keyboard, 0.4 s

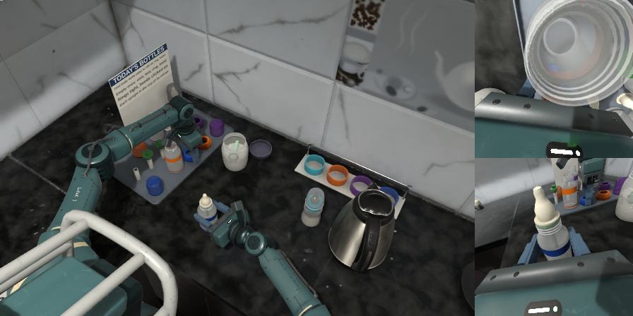R -109 929 583, -70 26 66, 68 0 73, 53. L -181 980 841, 1 100 0, -65 1 76, 51. Base. Camera 998, -2 77 64, 100 2 0

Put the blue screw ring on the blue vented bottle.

R> x7 L> x9
